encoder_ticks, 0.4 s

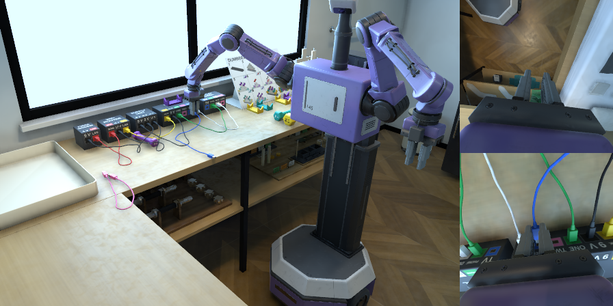R joints 137 35 -62 88 46 -52 15, 254 -709 57, 0 -5 -100, 100 1 0, 15. L joints 160 -14 -57 114 49 -81 -42, 330 486 277, 0 0 -100, 0 100 0, 24. Torso joints 683. Base. Camera 1365 920 801, -57 -69 -45, -77 64 0
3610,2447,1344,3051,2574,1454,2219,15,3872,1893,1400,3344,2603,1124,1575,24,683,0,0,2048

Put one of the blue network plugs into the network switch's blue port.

3591,2490,1348,2983,2571,1438,2229,0,3873,1890,1401,3346,2604,1124,1576,24,683,0,0,2048
